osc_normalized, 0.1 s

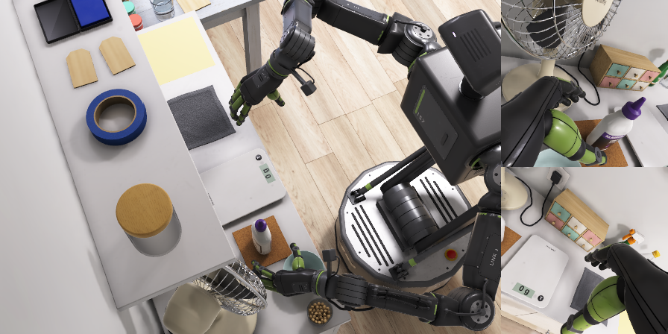R 509 -182 262, 0 0 -100, 100 0 0, 96, tips 15 -12 123, 21 106 124, 4 106 125, -13 107 122, -28 104 102. L 614 136 124, 4 -84 -54, -100 -4 0, 90, tips 15 6 124, 21 -99 126, 4 -99 125, -12 -100 122, -28 -99 105. Camera 794 542 1568, -14 -41 -90, -92 40 -4

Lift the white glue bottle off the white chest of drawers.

[0.000, 0.000, 0.000, 0.000, 0.000, 0.000, -1.00, 0.000, 0.000, 0.000, 0.000, 0.000, 0.000, 0.000, 0.000, 0.000, 0.000, 0.000, 0.000, 0.000, 0.000, 0.000, 0.000, 0.000, 0.000, 0.000, 0.000, 0.000, -0.83, -0.001, -0.013, 0.000, 0.000, 0.000, 0.000, 0.000, 0.000, 0.000, 0.000, 0.007, 0.000, 0.000, -0.006, -0.003]
